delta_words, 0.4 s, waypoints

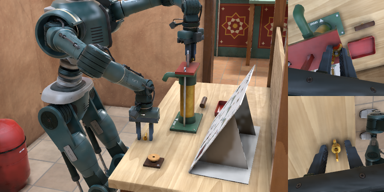R -15 669 1260, 0 100 0, -98 0 21, 36. L 180 413 1452, 1 100 0, 76 0 65, 16. Base. Camera 681, -1 37 93, 100 3 0

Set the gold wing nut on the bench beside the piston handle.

R right 0 tipaway 0 L up 4 tipaway 0 close 8 B500500500
